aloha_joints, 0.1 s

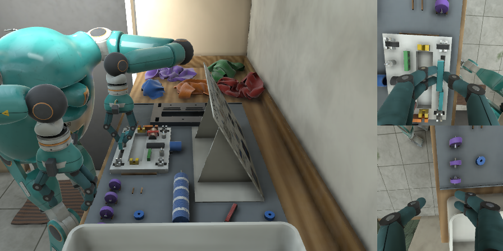R joints 113 86 -82 104 103 -87 12, 499 -320 132, 0 -1 -100, 87 50 -1, 56, tips 0 -37 146, 12 36 146, -12 36 147. L joints 106 44 -66 125 -94 89 -45, 366 -5 89, 7 -13 -99, -86 -52 1, 7, tips 0 12 145, 12 -12 146, -12 -12 146. Torso joints 399. Base. Camera 985 -627 606, -44 75 -49, 86 51 0
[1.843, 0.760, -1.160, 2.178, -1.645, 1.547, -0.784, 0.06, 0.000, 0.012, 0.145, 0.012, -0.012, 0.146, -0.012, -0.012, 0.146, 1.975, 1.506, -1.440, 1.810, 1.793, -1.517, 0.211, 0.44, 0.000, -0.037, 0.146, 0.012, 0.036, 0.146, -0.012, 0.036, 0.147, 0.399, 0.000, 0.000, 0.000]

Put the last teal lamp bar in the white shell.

[1.811, 0.739, -1.191, 2.175, -1.702, 1.525, -0.777, 0.00, 0.000, 0.000, 0.139, 0.012, -0.002, 0.143, -0.012, -0.003, 0.142, 1.975, 1.507, -1.440, 1.810, 1.793, -1.517, 0.211, 0.45, 0.000, -0.038, 0.145, 0.012, 0.036, 0.146, -0.012, 0.036, 0.147, 0.399, 0.000, 0.000, 0.000]
